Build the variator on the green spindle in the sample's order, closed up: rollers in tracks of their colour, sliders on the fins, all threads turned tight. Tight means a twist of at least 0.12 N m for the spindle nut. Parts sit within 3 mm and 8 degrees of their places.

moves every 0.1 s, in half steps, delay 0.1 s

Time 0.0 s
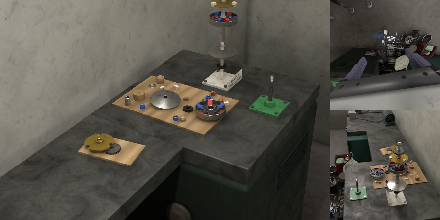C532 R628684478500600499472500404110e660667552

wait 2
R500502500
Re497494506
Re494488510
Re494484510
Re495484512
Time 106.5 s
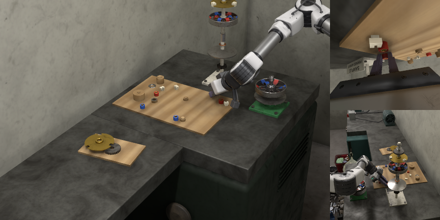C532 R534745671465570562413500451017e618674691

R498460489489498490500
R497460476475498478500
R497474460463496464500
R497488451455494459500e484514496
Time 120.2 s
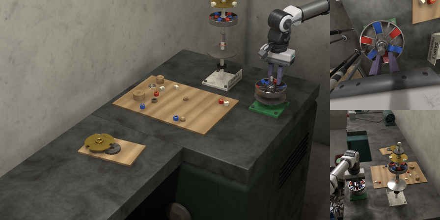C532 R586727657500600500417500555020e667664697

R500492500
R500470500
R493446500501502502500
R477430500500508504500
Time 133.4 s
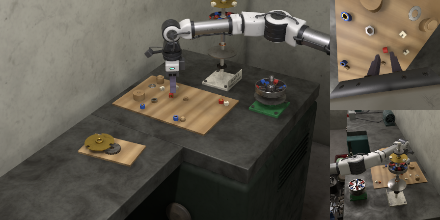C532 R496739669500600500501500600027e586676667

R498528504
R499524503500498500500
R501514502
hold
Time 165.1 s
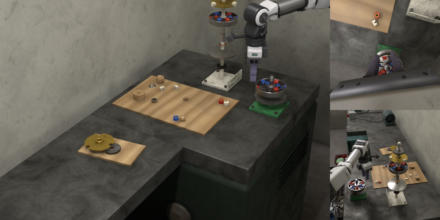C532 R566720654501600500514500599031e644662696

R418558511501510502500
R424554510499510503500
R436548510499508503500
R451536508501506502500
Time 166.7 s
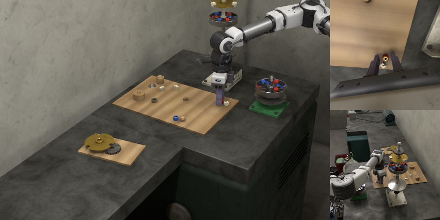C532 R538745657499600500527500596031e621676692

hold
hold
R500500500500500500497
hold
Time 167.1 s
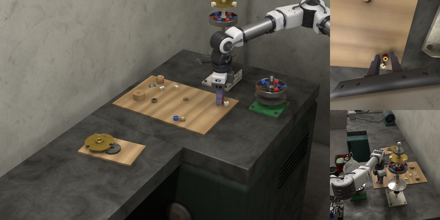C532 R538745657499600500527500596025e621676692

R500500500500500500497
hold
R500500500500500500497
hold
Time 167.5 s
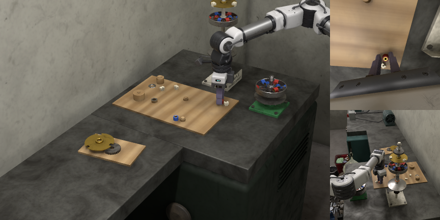C532 R538745657499600500527500596019e621676692

R500500500500500500497
hold
R500500500500500500497
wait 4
R493478488
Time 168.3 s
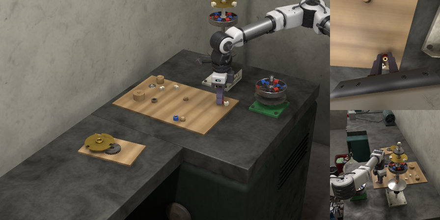C532 R538745657499600500527500596017e621676692

R486460473
R475476454
R467506440
R471518447
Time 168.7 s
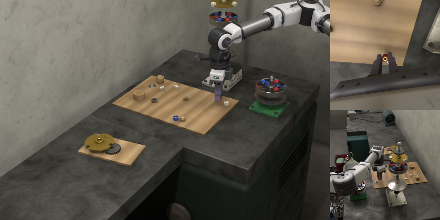C532 R536740654499600500527500596017e617673690

R480512466
R491504485
hold
hold
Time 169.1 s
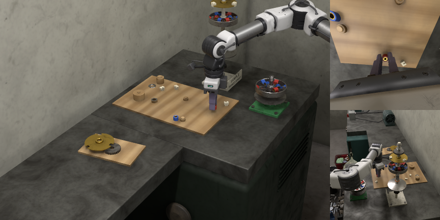C532 R531743644500600500527500596017e610674687

hold
R500502500
R500506500
R500508500
R500508500
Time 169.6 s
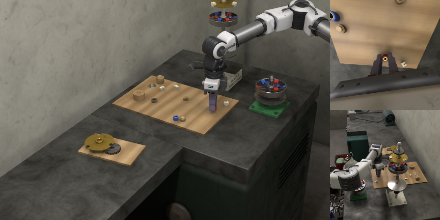C532 R531744644499600500527500596017e610675687

R500508500
R500508500
R500506500
R500506500
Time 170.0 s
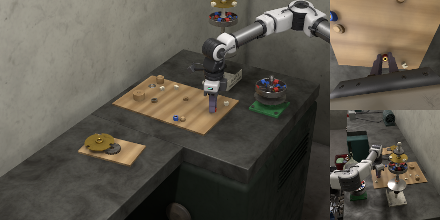C532 R531745644499600500527500596017e610675687

R500508500
R500500500
hold
hold
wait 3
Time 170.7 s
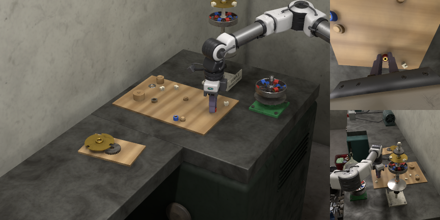C532 R531745644500600500527500596017e610675687

R500500500500500500510
hold
hold
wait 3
R500494500502500503500
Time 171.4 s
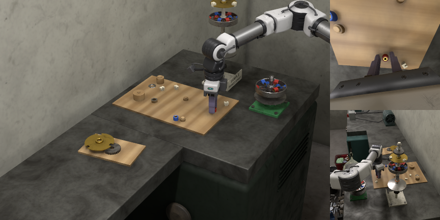C532 R531745644500600500527500596027e610675687

R500480500504500511500
R500472500507500524504
R499476503512500540500
R499484503515500554500
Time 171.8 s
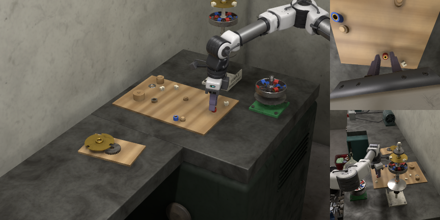C532 R531742644490599503527499596027e613673688

R498490501517500560500
R500492500516500558500
R502492499514500552500e544526520
R500494500511500542500e533536517
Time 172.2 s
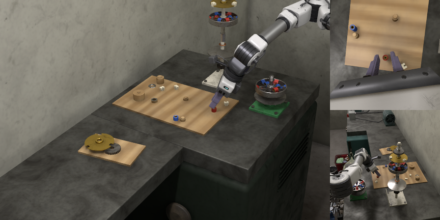C532 R531739644451586515528499596031e626670693

R500496500508500530500
R500498500506500518500
hold
R498500501
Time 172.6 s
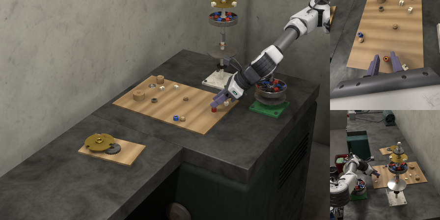C532 R531738644433572519528500596031e631677696

R500500500500500500500
hold
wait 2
R502506499
R502510499500498500500
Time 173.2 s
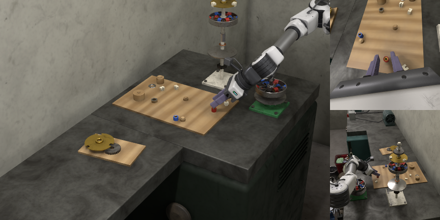C532 R531738644432571520528500596031e631677696

R503512498
R504510500
R504510500
R502512499
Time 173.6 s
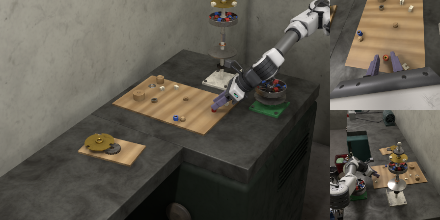C532 R532740643432571519527500596031e632679697

R500512500
R500512500
R500512500
R500510500
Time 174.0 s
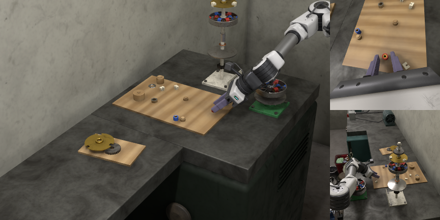C532 R532743643432571519527500596031e632681697

R500510500
R500512500
R500512500
R500500500
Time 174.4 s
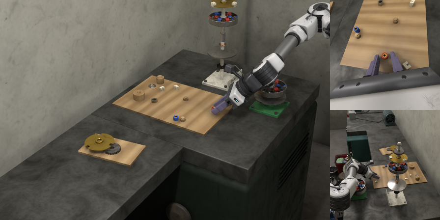C532 R532745643432570519527500596031e632682697

hold
hold
hold
hold
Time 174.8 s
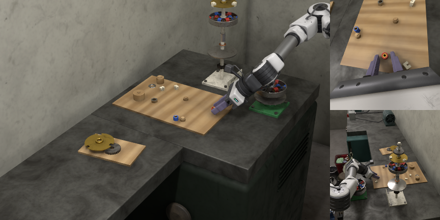C532 R532745643432571519527500596031e632682697

hold
R501500502500500500497
hold
R500500500
hold
R500500500500500500497
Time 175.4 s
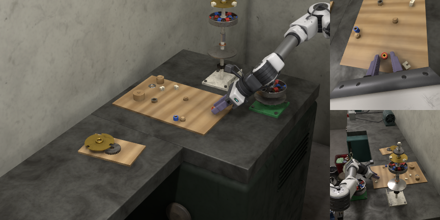C532 R532745643432571519527500596030e632682697

R500500500
R500500500500500500497
hold
R500500500500500500497
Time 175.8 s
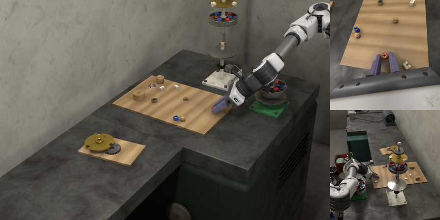C532 R532745643432571519527500596022e632682697

hold
R500500500500500500497
hold
R500500500500500500497
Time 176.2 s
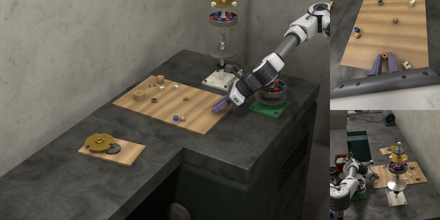C532 R532745643432571519527500596017e632682697

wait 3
R499486498489502490500
R499474494480504477500
R499478491472506465500
R501488486465510456500
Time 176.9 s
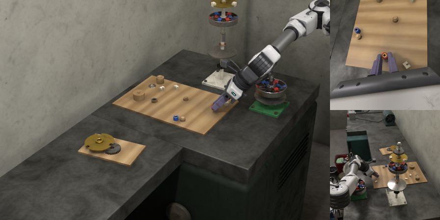C532 R532741642441579513529506595017e631679696

R500494484462512451500
R501498483462512451500
R501500483463514450500
R501500483466514446500
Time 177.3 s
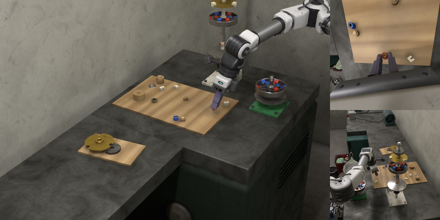C532 R532740640473596492543519588017e624676694

R503500482467512445500
R503500482470514446500
R503498485472514445500
R501498486474512444500
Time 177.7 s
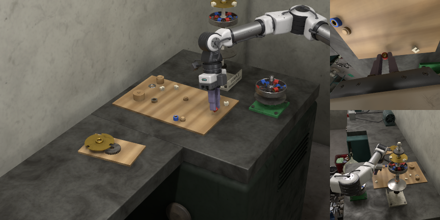C532 R532740636511595470560518578017e611680688

R500500488476512444500
R500502488478510448500
R499506491483508459500
R499512494490504471500
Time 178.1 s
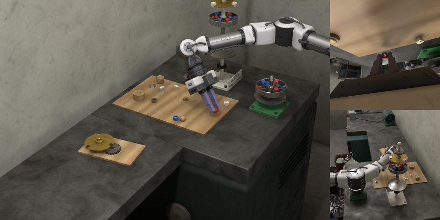C532 R532740633543577452570505571017e597687679

R501508497496502486500
hold
hold
hold
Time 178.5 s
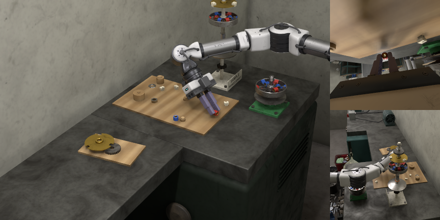C532 R532741633549571449572500570017e592691674

R498502501
R498504501
R500508500
R500508500
R500508500
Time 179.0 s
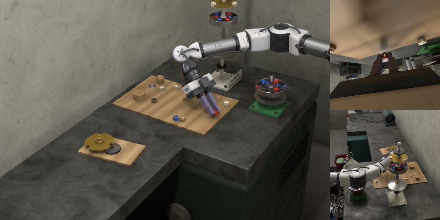C532 R532742633549571449572500570017e592691674

R500508500
R500508500
R500506500
R500506500
